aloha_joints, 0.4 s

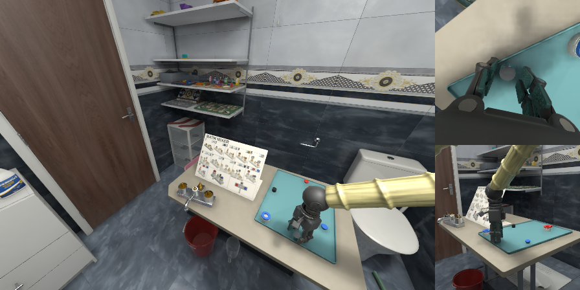R joints 141 59 12 135 -94 -52 -44, 493 -358 38, 0 0 -100, 97 24 0, 48. Torso joints 629. Base. Camera 141 -1 702, 86 0 -51, 0 -100 0
[2.461, 1.034, 0.218, 2.348, -1.634, -0.909, -0.771, 0.43, 0.629, 0.000, 0.000, 0.000]

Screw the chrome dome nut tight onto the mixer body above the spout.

[2.450, 1.034, 0.218, 2.347, -1.648, -0.902, -0.763, 0.43, 0.630, 0.000, 0.000, 0.000]
